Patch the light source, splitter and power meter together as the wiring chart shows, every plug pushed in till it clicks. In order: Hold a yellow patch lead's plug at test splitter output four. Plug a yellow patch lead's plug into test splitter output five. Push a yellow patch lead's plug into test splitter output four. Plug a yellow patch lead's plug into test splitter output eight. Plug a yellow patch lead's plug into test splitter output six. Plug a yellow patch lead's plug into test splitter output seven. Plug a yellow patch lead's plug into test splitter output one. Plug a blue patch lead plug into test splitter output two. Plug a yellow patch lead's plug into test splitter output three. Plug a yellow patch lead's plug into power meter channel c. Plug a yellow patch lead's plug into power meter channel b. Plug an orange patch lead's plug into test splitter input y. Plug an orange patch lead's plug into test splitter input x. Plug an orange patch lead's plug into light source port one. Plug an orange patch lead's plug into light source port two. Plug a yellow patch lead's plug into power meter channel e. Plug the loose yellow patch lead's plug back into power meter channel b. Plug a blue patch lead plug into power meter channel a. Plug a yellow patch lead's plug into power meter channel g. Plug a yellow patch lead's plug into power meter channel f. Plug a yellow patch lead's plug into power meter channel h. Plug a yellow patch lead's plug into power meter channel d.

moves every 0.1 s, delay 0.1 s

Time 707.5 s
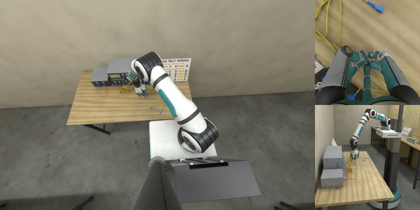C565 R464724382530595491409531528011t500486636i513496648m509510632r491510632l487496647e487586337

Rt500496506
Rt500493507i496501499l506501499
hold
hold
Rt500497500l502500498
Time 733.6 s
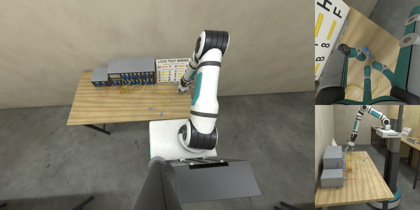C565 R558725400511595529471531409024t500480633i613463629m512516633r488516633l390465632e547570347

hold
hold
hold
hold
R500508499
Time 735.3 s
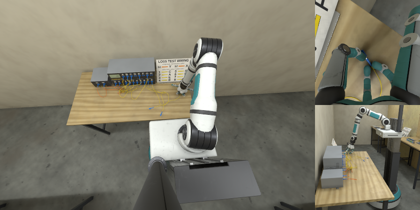C565 R558736400510595529470530410022t500481633i613463629m512515632r488515632l390464632e548579352

Rt500501499m499500500r501500500
Rt500503498i498501502m498499499r502498499l499499499
Rt500504497i494502505m498497498r503497498l503501502
Ri493502506l506502505
Rt500502499i494502505m498498499l506502505
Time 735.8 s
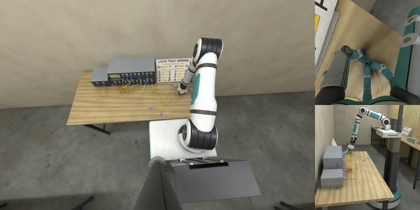C565 R558736400510595529470531410011t500487631i611464631m509512631r491511631l390464632e548579352

Rt500501500i494502505l506502505
Ri494502505l506502505
Ri494502504l505502504
Ri495502504l502501501
Ri497501502
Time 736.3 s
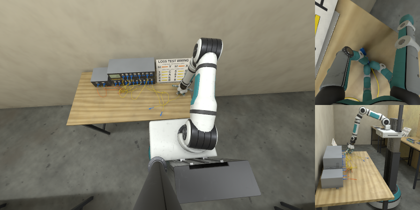C565 R558737400510595529470531410008t500489630i601467639m509510631r492509631l399467639e548580352

R500497499t500500501r501500500l498499498
R500494499i502499498l495498497
R501485499i505498496m499500500
R501473499i507498495l494498495
R500466499t500499501i508497494m499500500r501501500l495498496
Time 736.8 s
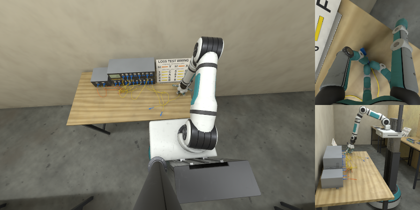C565 R558734400510595529470531410008t500490631i597468642m509510631r492509631l400468640e548577350

R500476498i508497494l498499498
Ri508497494r501501501
Rt500499501i507498494m499500501l498500499
Ri506498495l497499497
Ri504499496l496499497
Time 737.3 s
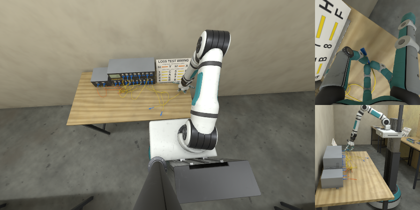C565 R558724400510595529470531410010t500489632i606465635m508511633r492510632l395466636e547569346

Rt500498501i506498495r500501500l496499496
R500499499
Ri492503506l499500500
Ri488504510l502500502
Ri487504510l513504509
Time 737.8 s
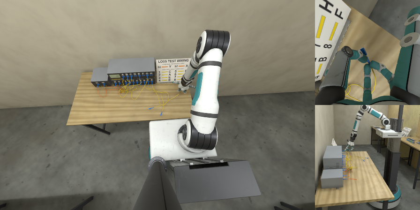C565 R558724400510595529470531410012t500487633i610464631m508511633r491511633l394466635e547569346

Ri487504508l513504509
Ri486504508l513504508
Ri486505507l514505507
Ri486505506l514505507
Ri486505506l515505506
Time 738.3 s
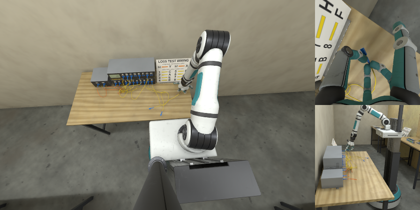C565 R558724400510595529470531410012t500487633i589471646m508511633r491511633l410471646e547569346

Ri485505505l515505505
Ri485505504l515505504
Ri485505503l515505503
Ri485505502l515505502
Ri485505501l515505502
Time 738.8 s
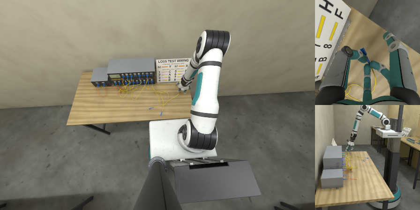C565 R558724400510595529470531410012t500487633i567478653m508511633r491511633l433479654e547569346

Ri504499498l494498498
Ri485505500l515505500
Ri485505500l515505500
Ri485505500l515505500
Ri485505498l515505498
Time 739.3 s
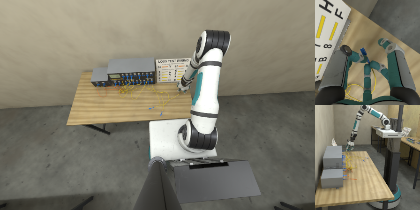C565 R558724400510595529470531410012t500487633i549484654m508511633r491511633l451484655e547569346

Ri485505497l515505498
Ri485505497l515505497
Ri486504496l515504496
Ri487504496l514504496
Ri488504496l511503496
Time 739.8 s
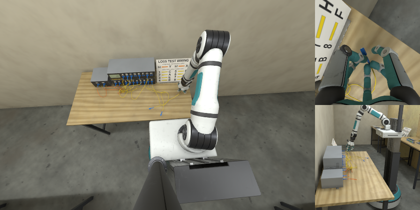C565 R558724400510595529470531410012t500487633i527491650m508511633r491511633l473491652e547569346

Rl508503496
hold
hold
Rt500498505i494502500l506502500
Rt500497507l506502500
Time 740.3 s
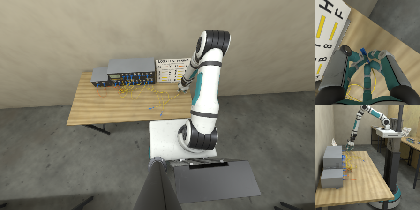C565 R558724400510595529470531410012t500486633i516495647m508511633r491511633l484495647e547569346

Rt500496507i494502499l506502499
Rt500494507i494502499l505501499
Rt500493507i494502499
Rt500493507i494501499l504501499
Rt500494504i493501498l506502499
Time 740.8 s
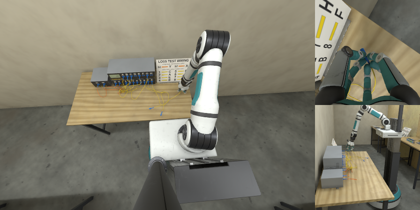C565 R558724400510595529470531410017t500479644i510497648m508511633r491511633l490497647e547569346

Rt500498501i491502496l508502498
hold
hold
Rt500501499i495501496m504505499r496505499l504499497
Rm507509506r493510506
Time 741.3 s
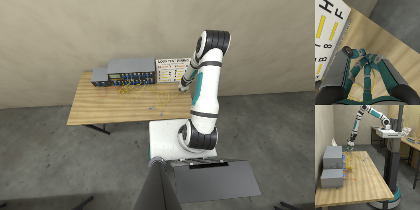C565 R558724400510595529470531410020t500474648i508498648m508511633r491512633l491499649e547569346

Ri495501497m507510506r493510506
hold
Ri496501498m503504504r498503504
Ri496501497
hold
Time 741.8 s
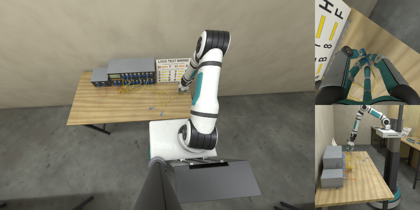C565 R558724400510595529470531410037t500475647i508498647m516521639r483522639l490498648e547569346

hold
hold
Rt500509500
hold
Ri495501497
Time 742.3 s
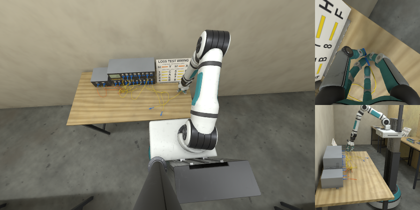C565 R558724400510595529470531410037t500477647i509498647m517523641r483523641l490498648e547569346

Rt500506499
Rt500507498
Rt500507497i496499497
hold
hold
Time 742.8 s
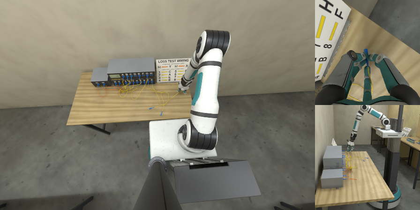C565 R558724400510595529470531410031t500487646i509500646m517523641r483523641l490498648e547569346

hold
R490494492502499496500
R479488485505498492500
R470483480510497490500
R466482478515496489500
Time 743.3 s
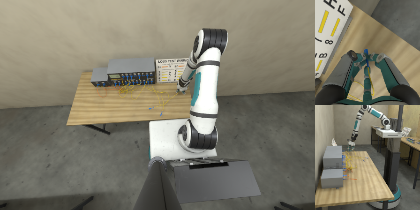C565 R553722397515593533473536411030t500487646i509500645m517523641r483523641l490498648e542566345

R463480476519495492500
R461478474522494498500
R463479476521494502500
R471483480515494504500
R482490487508495504500
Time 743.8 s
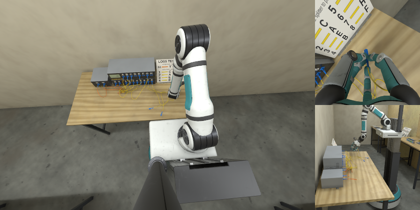C565 R534710386519575563485566426030t500487646i509500645m517523641r483523641l490498648e523562341

R494496494
R500499498
R501499500
hold
hold
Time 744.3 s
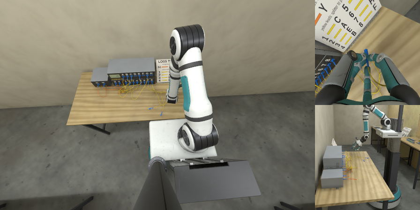C565 R529708383514571569486571430030t500487646i509500645m517523641r483523641l490498648e520561340

R499499499 B500498500
R497499499 B500496500
R497499499 B500495500
R495499499 B500493500
R492500498 B500491500
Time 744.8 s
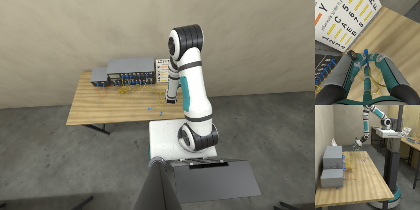C565 R527708383514571569486571430030t500487646i509500645m517523641r483523641l490498648e519561339

R491500498 B500490500
R491499498 B500489500
R489499498 B500488500
R488499498 B500486500
R487499498 B500485500
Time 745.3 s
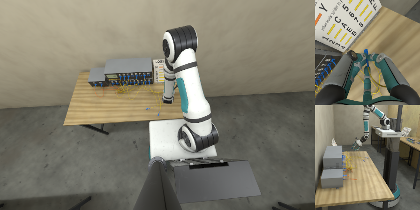C565 R521708383514571569486571431030t500487646i509500645m517523641r483523641l490498648e513561338

R486499498 B500485500
R485499498 B500484500
R485499498 B500484500
R486499498 B500484500
R486499498 B500484500
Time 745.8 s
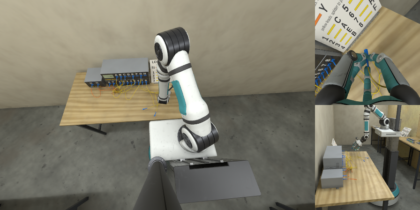C565 R513708382514571569486571431030t500487646i509500645m517523641r483523641l490498648e506561335

R486500498 B500484500
R486500498 B500484500
R486499498 B500485500
R488499498 B500486500
R489499498 B500487500
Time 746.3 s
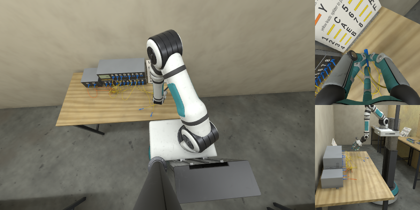C565 R505708382514571569486571431030t500487646i509500645m517523641r483523641l490498648e500562332

R490499498 B500489500
R491499499 B500490500
R493499499 B500491500
R495499499 B500493500
R496499499 B500495500
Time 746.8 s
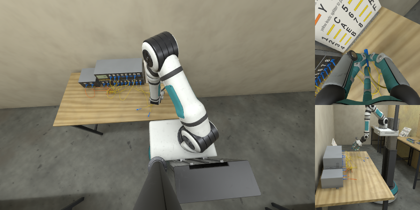C565 R499708381514571569486571430030t500487646i509500645m517523641r483523641l490498648e497562330

R497499499 B500496500
hold
hold
hold
R503502500499501501500
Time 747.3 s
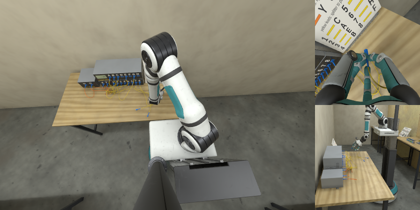C565 R498708382514571569486571430030t500487646i509500645m517523641r483523641l490498648e496562329

R515516504494505505500
R527531508489510510500
R533539510487512511500
R531537509488511510500
R519522505493507507500
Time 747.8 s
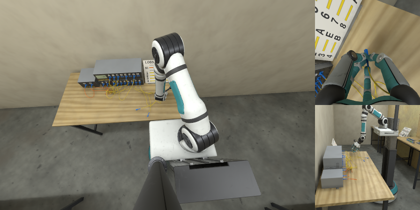C565 R509722385513583555467556424030t500487646i509500645m517523641r483523641l490498648e504568338

R507506500
hold
hold
hold
R501503500
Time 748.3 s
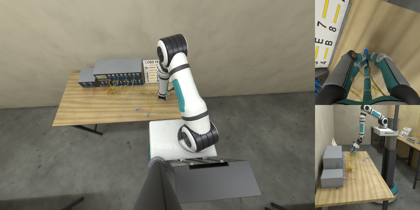C565 R512726385512585551462551423030t500487646i509500645m517523641r483523641l490498648e509571343

R501507499
R501509499
R501508500
R501508499
R501508499
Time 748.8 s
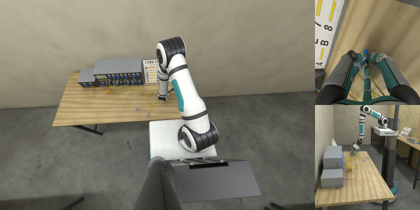C565 R512730385512585551462551423030t500487646i509500645m517523641r483523641l490498648e509575344

hold
hold
Rt500494501m500501500
Rt500491502
Rt500489502i495499497l504500497
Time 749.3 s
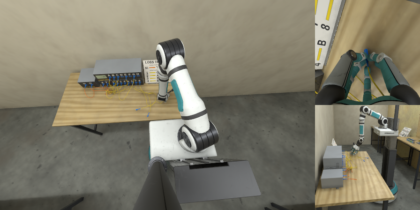C565 R512732385512585551462551423033t500482647i509498646m517522641r483523641l490497648e508577345

Rt500492500i506499501l494498501
Rt500499499
Rt500502499i507500500l494499501
Rt500503499i506499500l494498500
Ri506498500l494498500
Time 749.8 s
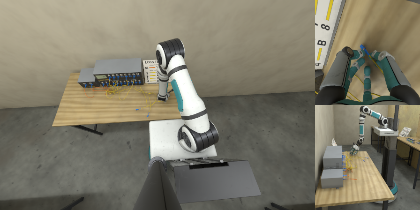C565 R512732385512585551462551423036t500478646i516498646m517523641r483523641l484496648e508577345

R501500499i506497500l494498500
Ri506497500l493498501
Ri506498499m500500501
Ri506498499
Ri506498500m500500502
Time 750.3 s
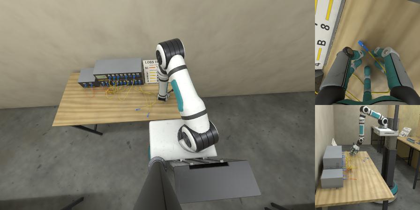C565 R512732385512585551462551423035t500479646i523494645m516522641r483523641l476493649e508577345

Rm500501502
hold
Rm501503501
Rm502504501
R501490500m502505500
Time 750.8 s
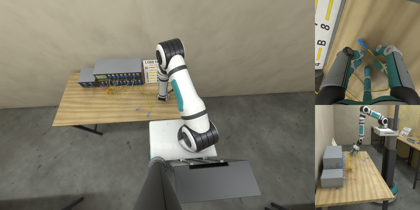C565 R512732385512585551462551423035t500479646i528493645m516521642r483523641l475493649e508577345

R501476500m502505500
R501476499i500499500m500500501r501499502l499499499
R501488498i499499501m497495501r503496501l498499499
Rt500499500i499499501r504495501l498498499
Rm497495501r503496501l498499499
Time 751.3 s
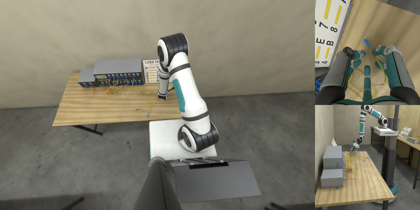C565 R512724385512585551462551423034t500479646i528492646m516523643r485521643l474492648e509570342

Rm498496502r502498502l499499499
Rr500500502
Rm500500502r499501502
R501499500499501499500t500482497i559480500m510514498r502498488l440481499
R501499500498502497500t500485493i585472483m508511494l414472482
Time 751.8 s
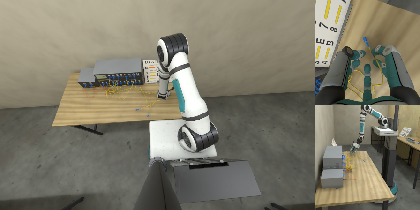C565 R512725385512585551462551423031t500477646i530491647m514520645r486519645l471490648e509570342

R501500500496503496500t500493489m504506489
R500500500494505496500t500504490i537488479m498498490
R500499501492507497500t500509494m496494494
R500499501491508499500t500507497m495492497
R500500501492508501500t500505499m496495499
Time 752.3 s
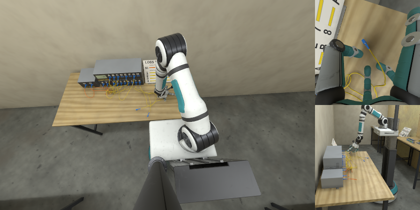C565 R512725386521589540457545422036t500472634i612464630m517524633r489516633l388464630e508569341

R501500500492508504500t500506499m497496499
R501500500493508505500t500506500m497496500
R501499500495507505500t500501500m500499500r500499500
R501499500496504504500t500503498i498501502m498497498r503495498l501500501
Rt500502500i501500500m499498500r499500500l500500499
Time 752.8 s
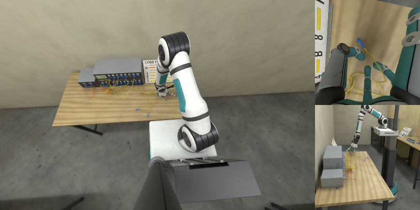C565 R511725386519595526444532424027t500478633i612464629m513518632r489516632l387463629e510568341

Rt500503499i499500501m498498499r501499499l501500500
Rt500500501i501499499m500501501r499502501l499500499
Rm500500501l496499496
Rm500500501l496499496
Rl496499496
R502500499
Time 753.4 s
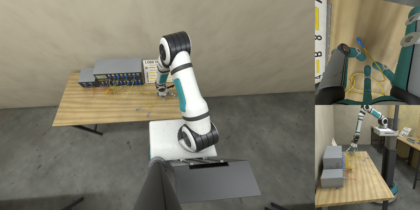C565 R512725386518595525443531423024t500480633i613463629m512517633r489515632l390464631e511568342

hold
hold
hold
R502501498t500497500m502502500r498503500
R503504497t500494500m504505500r496506500
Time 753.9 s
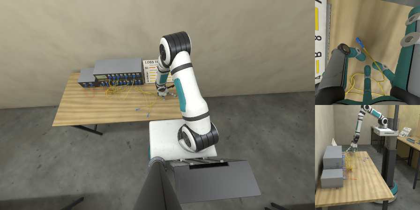C565 R512725386518595525443531423024t500480633i613463629m512517633r489515633l389464631e511568342

R504505497t500494500r496506500
R504505497
R503505497
R503504497
R502502498
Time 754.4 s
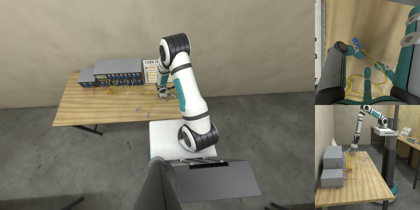C565 R513729385518595525444531423037t500473633i613463629m516521633r485522633l389464631e511571343

hold
hold
hold
R503500498t500497500m502503500r498502500
R505501497t500493502m504506502r496505502
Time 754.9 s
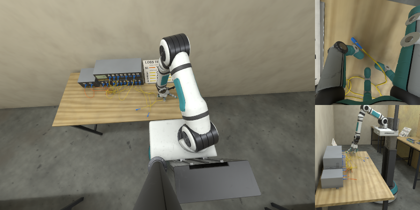C565 R513729385518595525444531423038t500473633i613463629m516522633r484522633l389464631e512571343

R506501495m504506503r496506503
R506501495
R506501496
R506501496
R506501496
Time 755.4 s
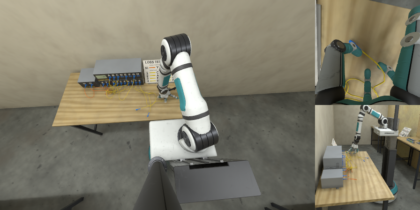C565 R516730383518595525444531423052t500466635i613463629m520528636r480528635l389464631e513571344

R505501496
R504500497
R502499498
hold
hold
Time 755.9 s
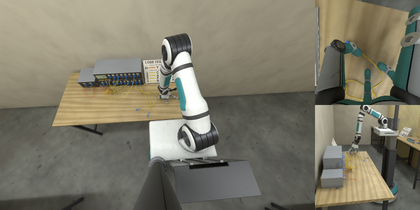C565 R517731382518595525443531423052t500466635i613463629m520528636r480528635l389464631e513572344

hold
hold
hold
hold
hold
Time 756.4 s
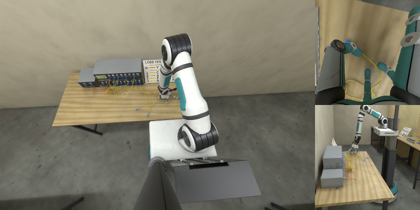C565 R517731382518595525443531423052t500466635i613463629m520528636r480528635l389464631e513571344

hold
hold
hold
hold
hold
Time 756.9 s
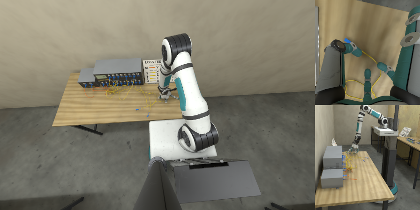C565 R517731382518595525443531423052t500466635i613463629m520528636r480528635l389464631e513572344

hold
hold
hold
hold
hold
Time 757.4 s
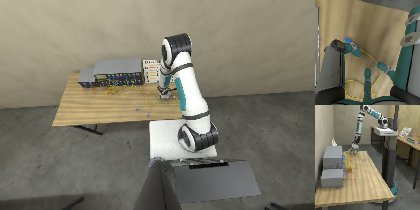C565 R517731382518595525443531423052t500466635i613463629m520528636r480528635l389464631e513572344

hold
hold
hold
hold
hold
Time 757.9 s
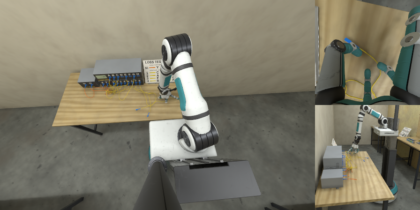C565 R517731382518595525443531423052t500466635i613463629m520528636r480528635l389464631e513572344

hold
hold
hold
hold
hold
